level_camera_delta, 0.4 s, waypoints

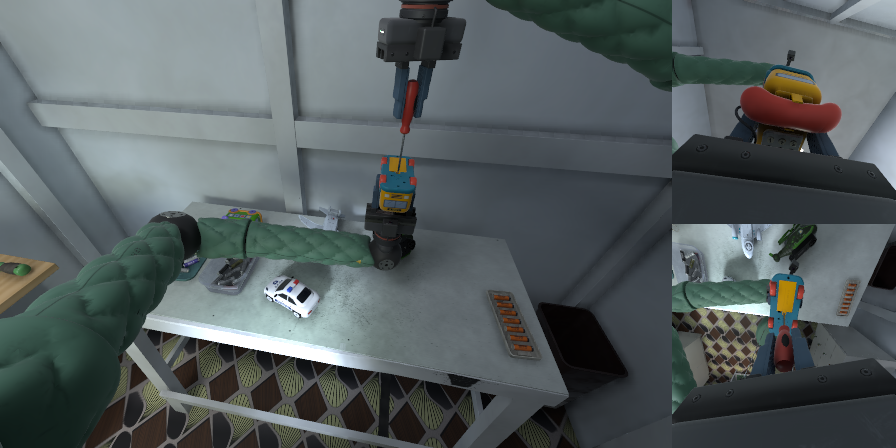R 119 141 469, 0 100 1, 98 0 18, 22. L 122 292 488, 0 -100 0, -99 0 16, 57. Base. Head 9 39. Camera 690, 0 64 77, 100 0 0

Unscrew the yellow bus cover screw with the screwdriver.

R502500501500598501478 L500501501499501500490 B500500500 E502497
